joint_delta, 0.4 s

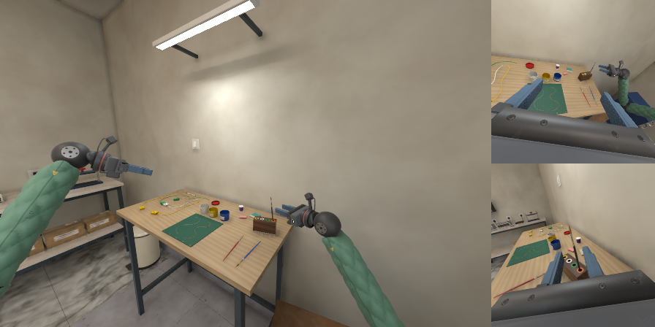R joints 15 35 11 126 -131 55 -4, 757 -405 151, 94 33 -10, 34 -94 6, 37. L joints 63 28 -20 95 -86 81 -15, 857 138 345, 25 -90 -36, -94 -31 13, 110. Torso joints 478. Camera 149 -31 493, 93 -31 -19, -32 -95 0

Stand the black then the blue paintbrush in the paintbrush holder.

R532478458458467484492493 L500500500500500500500500
